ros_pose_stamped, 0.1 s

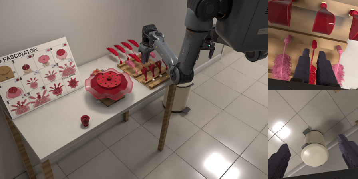R 510 -126 822, 0 0 -100, 0 100 0, 94. L 418 341 891, 6 4 -100, -52 85 0, 17. Base. Camera -804 737 1703, 75 -21 -63, -23 -97 5
right_pose: {position: {x: 0.5097, y: -0.1264, z: 0.8223}, orientation: {x: 0.000, y: 1.000, z: 0.000, w: 0.000}}
right_gripper: {position: 0.0940}
left_pose: {position: {x: 0.4181, y: 0.3414, z: 0.8915}, orientation: {x: -0.271, y: 0.962, z: 0.011, w: 0.033}}
left_gripper: {position: 0.0172}
base: {forward: 0.0000, left: 0.0000, turn_left: 0.000}

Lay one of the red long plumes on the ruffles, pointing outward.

right_pose: {position: {x: 0.5093, y: -0.1259, z: 0.8222}, orientation: {x: 0.000, y: 1.000, z: 0.000, w: 0.000}}
left_pose: {position: {x: 0.4198, y: 0.3395, z: 0.8861}, orientation: {x: -0.265, y: 0.964, z: 0.010, w: 0.033}}
base: {forward: -0.0001, left: 0.0000, turn_left: 0.000}
